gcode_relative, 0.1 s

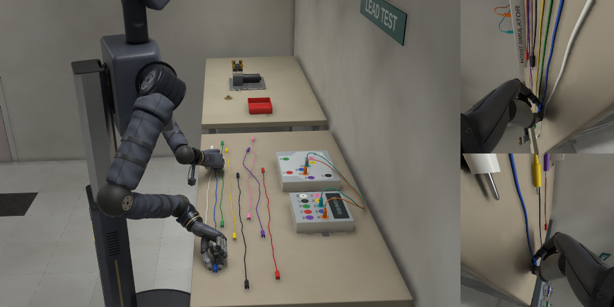R 153 -381 11, -22 -75 -62, 94 -32 6, 2, tips 13 34 124, 16 59 126, 6 44 74, -10 40 66, -21 39 59. L 358 243 11, 27 73 -63, -95 31 -5, 3, tips 12 -34 125, 16 -59 126, 6 -43 74, -10 -40 66, -21 -39 60. Base. Camera -219 -1632 1008, 29 85 -43, 94 -34 -2

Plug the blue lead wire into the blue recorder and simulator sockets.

T1 G91 G1 X0.0 Y0.0 Z0.0 A0.0 B0.0 C0.0 S0.5
T1 M100 (thumb) 0.1 1.1 0.8
T2 G91 G1 X0.0 Y0.0 Z0.0 A0.0 B0.0 C0.0 S0.0
T2 M100 (thumb) 0.0 -3.1 -1.0
T2 M100 (index) 0.1 2.4 -1.0
T2 M100 (little) 1.0 0.0 -1.1
